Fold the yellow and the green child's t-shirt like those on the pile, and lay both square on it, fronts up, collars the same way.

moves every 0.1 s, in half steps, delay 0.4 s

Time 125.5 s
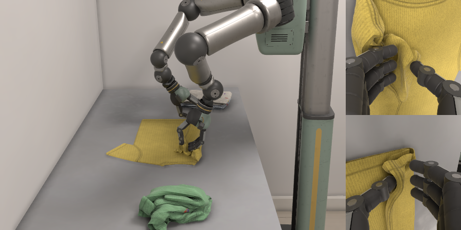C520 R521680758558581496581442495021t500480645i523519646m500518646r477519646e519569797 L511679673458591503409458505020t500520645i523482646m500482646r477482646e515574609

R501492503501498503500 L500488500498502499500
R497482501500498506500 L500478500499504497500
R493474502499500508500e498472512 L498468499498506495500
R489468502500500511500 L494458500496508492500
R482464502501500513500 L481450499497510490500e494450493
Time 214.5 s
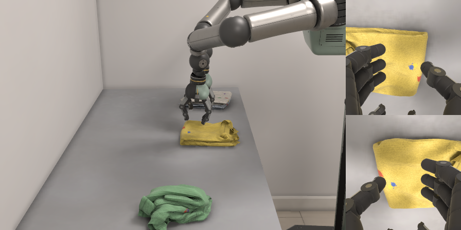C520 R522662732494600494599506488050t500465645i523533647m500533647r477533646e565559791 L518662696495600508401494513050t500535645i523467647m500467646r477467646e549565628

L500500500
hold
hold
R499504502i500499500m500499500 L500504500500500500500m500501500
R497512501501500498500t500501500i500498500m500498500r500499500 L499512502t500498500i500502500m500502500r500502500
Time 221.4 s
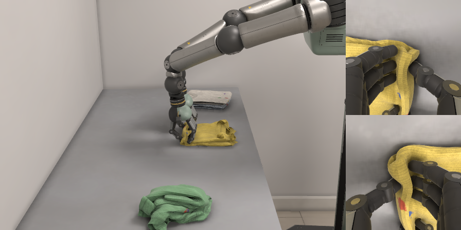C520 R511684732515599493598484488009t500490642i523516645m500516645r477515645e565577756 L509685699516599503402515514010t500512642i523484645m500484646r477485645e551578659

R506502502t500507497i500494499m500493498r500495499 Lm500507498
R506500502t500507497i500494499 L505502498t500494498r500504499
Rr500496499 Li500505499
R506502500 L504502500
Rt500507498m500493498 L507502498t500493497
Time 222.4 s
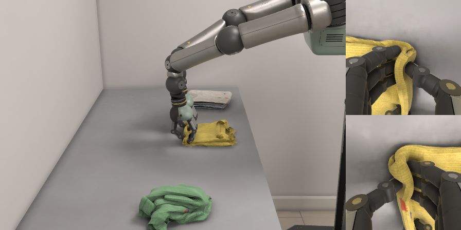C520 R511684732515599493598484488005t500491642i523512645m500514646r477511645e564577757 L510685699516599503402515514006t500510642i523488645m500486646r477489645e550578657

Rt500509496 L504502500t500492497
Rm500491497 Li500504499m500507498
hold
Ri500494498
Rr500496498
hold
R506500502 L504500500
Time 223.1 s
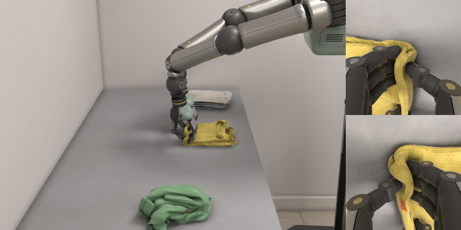C520 R512684732515599493598484488005t500492642i523511646m500514647r477510645e564576758 L511685699516599503402515514006t500510642i523488645m500486646r477489645e550578656

R506494502499500502500r500496499 L505492498
R506482502500500504500i500495498 L507482498500500504500r500504499
R508468501501500509500 L506470500502498507500i500504499
R510458502501502509500 L507458498503498510500t500492497m500508498
R513448500500500511500 L511448498502500511500i500504499
R515444499500500513500 L513442499502500511500
R515442499500500513500 L513440499502500511500t500491496i500505498m500508497r500504499
R517442500500500511500 L516442497502500511500
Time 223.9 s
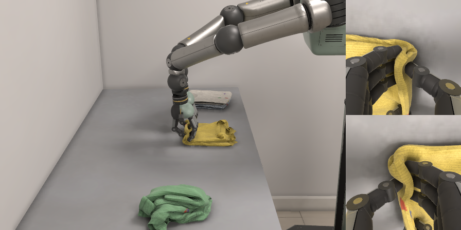C520 R512679732511599493599489488005t500492642i523510645m500514647r477509645e563571770 L511680699512599504402512513006t500509642i523489645m500486646r477490645e549574647

R520442499500500511500 L516442497502500511500m500509497
R520444499500500513500 L516444497502500511500
R520444499500500513500 L516444497502500511500
R520444499500500511500 L518444498502500511500
R520444499500500511500 L518442498502500511500e499454480
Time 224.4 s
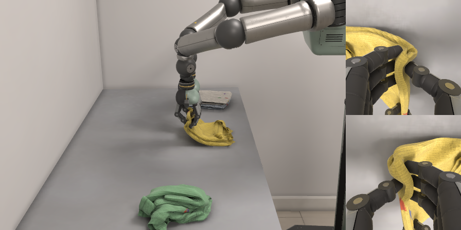C520 R515664732499600494599500488005t500492642i523509645m500514647r477509645e564561786 L514665698501600506401500513005t500509642i523490645m500487647r477490645e548566633

R520446499501500513500 L518444498502500511500e500446483
R520444499501500513500i500496499 L518442498502500511500
R520442499500500511500 L518442498502500511500
R520446499500500511500e504488506 L518444496502500511500e505450487
R515442499501500513500e508464514 L516442497502500511500e506446489
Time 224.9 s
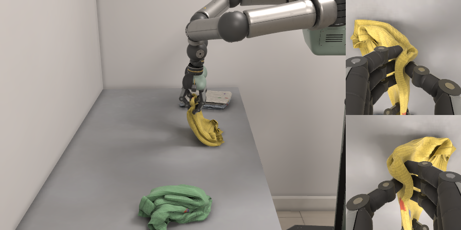C520 R520649731487599494599512488005t500492642i523509645m500514647r477509645e566553795 L518650698489599509402488513005t500510642i523490645m500487647r477490645e549556625

R517444500500500513500e510440508 L515442499502500511500e506456489
R515442499500500513500e511440506 L515442499502500511500e509448493
R513444499502500511500e509456505 L511442498501498513500e510448497
R513446500502500511500e510454502 L509444499502498511500e508462495
R508448501500500511500e513448500 L506450500503500510500e510460495
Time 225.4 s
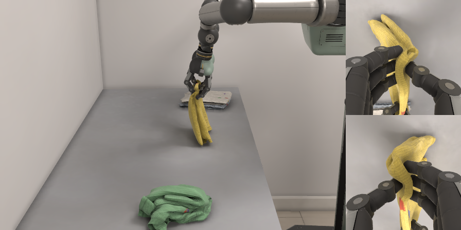C520 R524634731475597495596524488005t500492642i523509645m500514647r477509645e569542799 L522634697478597511404477513005t500510643i523490645m500487647r477490645e551544620

R506456502501500509500e513458500 L506458500501500509500e510456495
R504466501500500506500 L506466500500500506500e509468499
R504474500500500504500 L504474500500500504500e506484496
R502486501 L503486499e503494499
R502494501499500502500 L503494499499500502500
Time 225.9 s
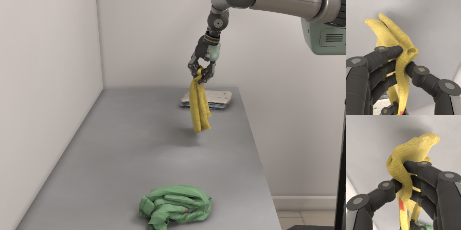C520 R526619730465594496593534488005t500492642i523509645m500514647r477509645e572528800 L523619697468594513407466511005t500510643i523490645m500487647r477490645e554530618

R502500501
L502498501
hold
hold
hold
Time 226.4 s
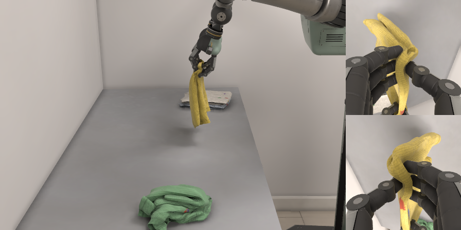C520 R526614730462592496592537488005t500492642i523509645m500514647r477509645e573527801 L524615697465593513408463511005t500510643i523490645m500487647r477490645e555528618

hold
hold
hold
hold
hold
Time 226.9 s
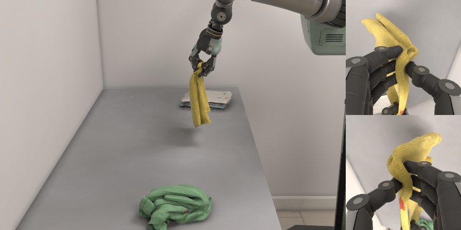C520 R526615730462592495592537488005t500492642i523509645m500514647r477509645e573527801 L524615697465593513408463511005t500510643i523490645m500487647r477490645e555528618

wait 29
B500495499
B501485496
B503472493
B505460489
B505451487
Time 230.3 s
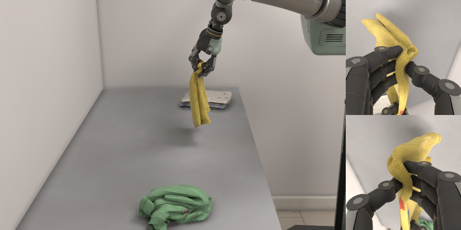C520 R526615731462592496592537488005t500492642i523509645m500514647r477509645e573527802 L524615697465593513408463511005t500510643i523490645m500487647r477490645e555528619

B506443485
B506439484
B506438483
B506440484
B506444485
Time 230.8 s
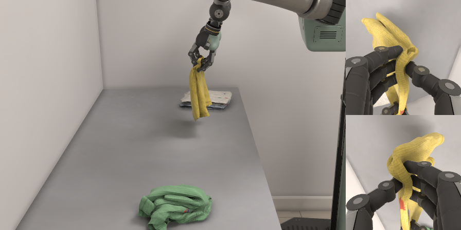C520 R528615760462592497591537484005t500492642i523509645m500514647r477509645e578527829 L524615727465593514408463515005t500510643i523490645m500487647r477490645e552528647

B505448486
B504458489
B503468491
B502480494
hold
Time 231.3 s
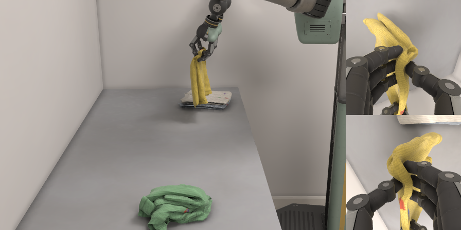C520 R533615800462592499590537479005t500492642i523509645m500514647r477509645e587527865 L527615767466593516409463521005t500510643i523490645m500487647r477490645e550528685

hold
hold
hold
hold
hold
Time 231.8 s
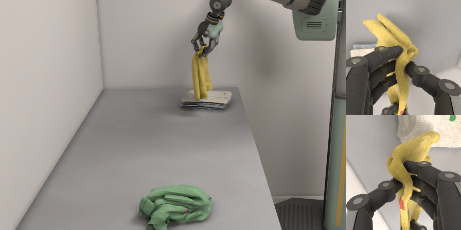C520 R535615812462592500590537477005t500492642i523509645m500514647r477509645e589527875 L529615779466593517410463522005t500510643i523490645m500487647r477490645e550528696

hold
hold
hold
hold
hold
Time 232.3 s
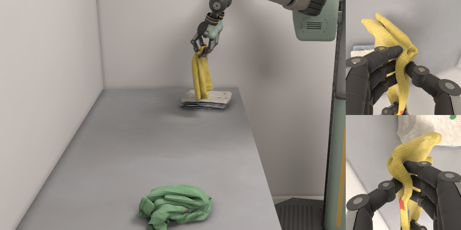C520 R535615812462592500590537477005t500492642i523509645m500514647r477509645e590527876 L528615779466593517410463522005t500510643i523490645m500487647r477490645e550528697

hold
hold
hold
hold
hold
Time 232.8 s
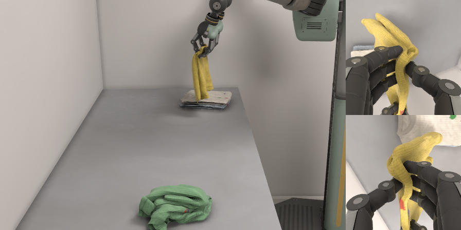C520 R535615811462592500590537477005t500492642i523509645m500514647r477509645e590527876 L528615778466593517410463522005t500510643i523490645m500487647r477490645e550528697

hold
R497498509 L497498509
R490496520501500503500 L490496520501500503500
R484496530 L484496530
R479496539501502503500 L477494538500500504500
R473496543502502505500 L471494543502500505500
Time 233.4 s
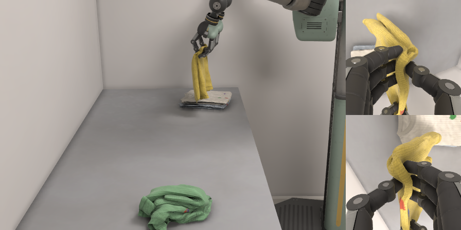C520 R535615811462592500590537477005t500492642i523509645m500514647r477509645e590527876 L528615779466593517410463522005t500510643i523490645m500487647r477490645e550528697

R471494545502500505500 L468494546502500505500
R470494546502500505500 L468494546502500505500
R470494546502500505500 L467494548502502505500
R468496546502500505500 L468496546504502506500
R464496544502500505500 L466496545504500506500
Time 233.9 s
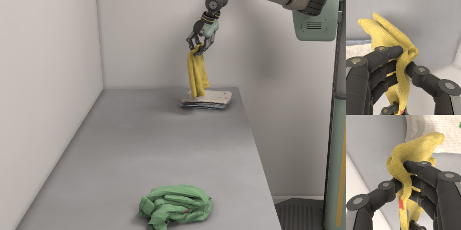C520 R529614821459591502589540477005t500492642i523509645m500514647r477509645e593528881 L522614788464591518411460522005t500510643i523490645m500487647r477490645e548528707

R465496542504502506500r500497499 L462496544502500505500
R469498542502502505500e504502506 L466498539502500505500
R483498530 L483498528
L500496513
R507494509501500503500
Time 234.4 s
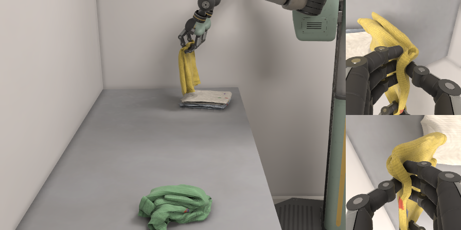C520 R519613834455589504587544478005t500492642i523509645m500514647r477509645e597530886 L511613801460589521413456521005t500510643i523491645m500487647r477490645e547530718

hold
hold
hold
hold
L506498507
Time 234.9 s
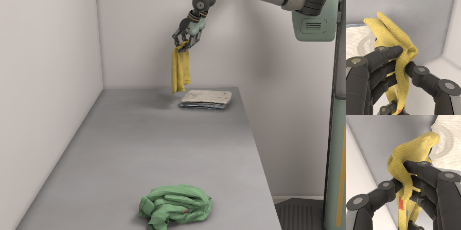C520 R515613837454589506586546479005t500492642i523509645m500514647r477508645e597529887 L507614805459588522414454521005t500510643i523491645m500487647r477490645e547530721

L508498512
L508496512
L507496509
hold
hold
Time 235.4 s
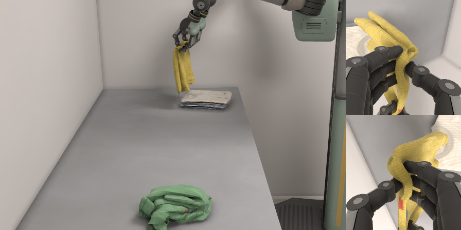C520 R515613837454589506586546479005t500492642i523509645m500514647r477508645e597529887 L507614805458588522414454521005t500510643i523491645m500487647r477490645e547530721

Lt500490496
R499498519 L499498515499500502500
R484498543499502504500 L484498532499502504500r500504498
R471500562498504506500 L470500546500502506500
R467504567498504506500 L463502553e504510542
